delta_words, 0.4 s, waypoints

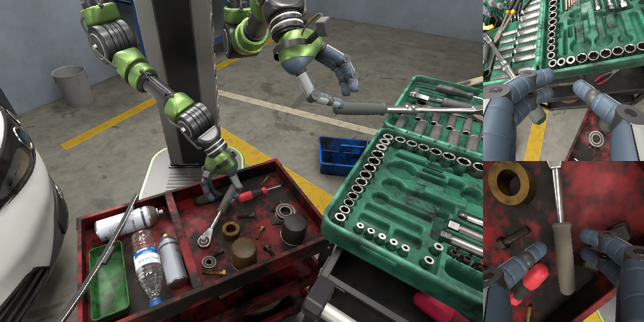R -63 626 562, -3 98 -18, -94 4 35, 37, tips 0 -28 145, 12 26 146, -12 27 146. L 187 261 490, 73 60 -32, -62 37 -69, 21, tips 0 19 146, 12 -18 147, -12 -18 146. Camera 1205, -1 66 75, 100 1 0

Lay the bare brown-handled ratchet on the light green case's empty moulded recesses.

R left 64 up 75 near 10 tipnear 9 cw 6 tipright 10 open 1t500500500i500500500m500500500 L left 73 down 13 away 8 tipaway 14 cw 33 tipright 28 close 1t500501500i500501500m500500500
